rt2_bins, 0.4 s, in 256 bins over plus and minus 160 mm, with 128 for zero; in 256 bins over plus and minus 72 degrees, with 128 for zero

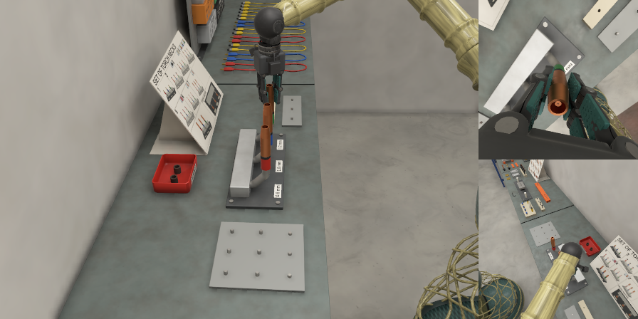R 690 -433 188, 1 0 -100, -96 -27 -1, 25. Base. Camera 825 869 879, -2 -82 -58, -100 6 -5

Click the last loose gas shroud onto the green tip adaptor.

0 128 128 125 128 128 128 141 128 128 128
